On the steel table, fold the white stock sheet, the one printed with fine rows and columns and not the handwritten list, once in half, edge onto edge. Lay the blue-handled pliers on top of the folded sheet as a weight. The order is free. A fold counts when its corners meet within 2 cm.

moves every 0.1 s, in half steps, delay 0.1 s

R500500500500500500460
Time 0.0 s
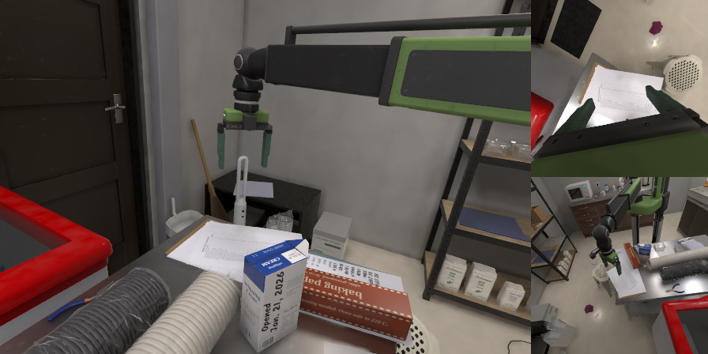C520 R485560442500600500595500532110e502493423

R478500485500480500460
R443500461500448500460
R412500438500422500460
R402500426500410500462
R402500422500408500500
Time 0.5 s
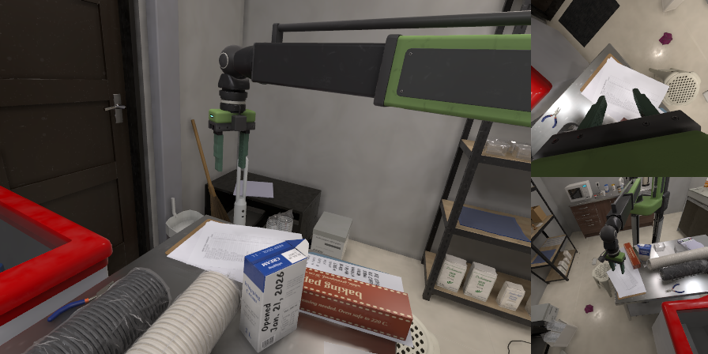C520 R475560434500600500579500561050e495493418

R404500418500408500500
R404500416500408500500
R406500412498408500500
R410500410498408502500
R412500406498408502500
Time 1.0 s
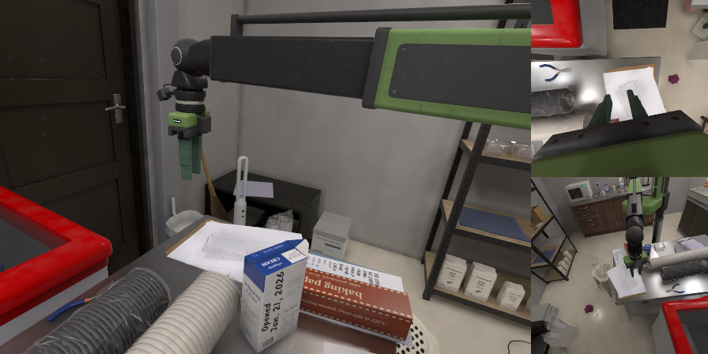C520 R453560415501600500519500598034e475493402

R416500404500408502500
R418500400500408500500
R420500398500408500500
R421500396500408500500
R425500394498406500500
